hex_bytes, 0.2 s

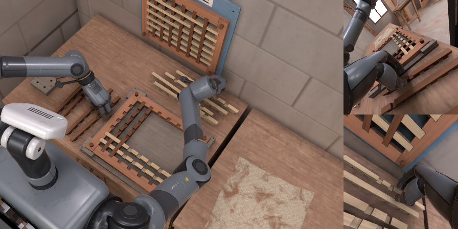R 251 1353 861, 4 100 5, 63 -6 77, 18, tips 17 28 123, 25 63 124, 6 64 124, -13 40 66. L -185 1349 760, 4 100 -4, -77 6 64, 19, tips 17 -29 124, 25 -64 124, 6 -64 124, -13 -40 66. Base. Camera 2264, 6 87 49, 100 -7 0

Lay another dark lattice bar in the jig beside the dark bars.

7FF80780580F8037F2E3380787F7DE7F67D07EF8007DC7EA800800800800800800800800800CD3800800800800800800800800800800800800800800800
